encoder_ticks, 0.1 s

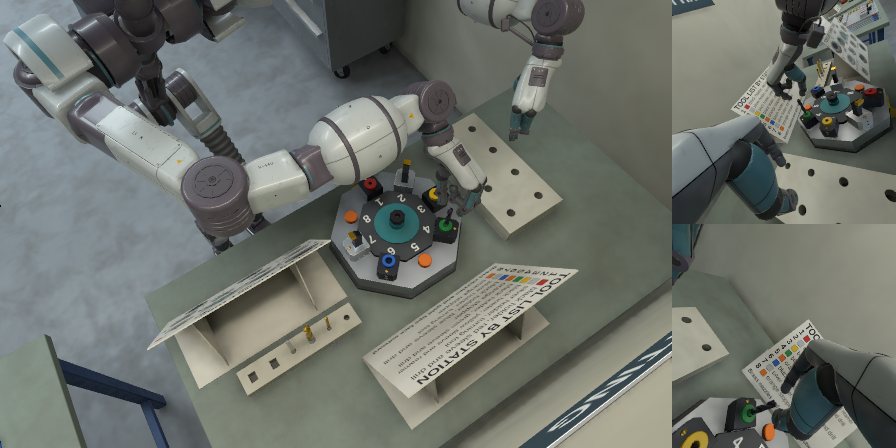R joints 115 -3 -92 75 47 -92 73, 797 243 217, 6 -26 -96, 100 2 6, 14, tips 21 34 153, 23 82 155, 9 55 92. L joints 92 64 -55 74 106 -78 -54, 773 507 234, 1 -1 -100, -50 86 -1, 24, tips 22 -27 153, 22 -89 155, 8 -54 92. Torso joints 454. Base. Camera 1031 -276 1164, -37 28 -89, 71 70 -7
3354,2010,1000,2901,2582,1005,2873,14,21,34,153,23,82,155,9,55,92,3100,2773,1425,2889,3258,1160,1428,24,22,-27,153,22,-89,155,8,-54,92,454,0,0,2048

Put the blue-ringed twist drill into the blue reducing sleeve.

3360,2032,1009,2927,2590,968,2908,15,22,33,153,23,82,155,9,55,92,3102,2773,1425,2889,3258,1160,1429,24,22,-27,153,23,-89,155,8,-54,93,453,0,0,2048
